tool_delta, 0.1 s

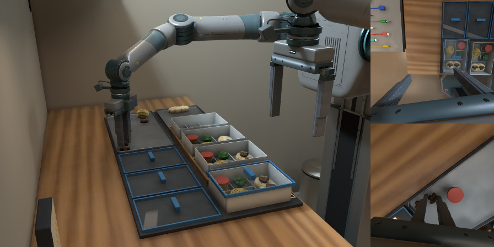R -229 528 1223, 0 100 0, 47 0 88, 26. L 237 284 760, 0 100 0, -44 0 90, 128. Base. Camera 1399, -1 35 93, 100 2 0

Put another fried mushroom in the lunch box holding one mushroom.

R500500497500500500499 L500500500 B500500500
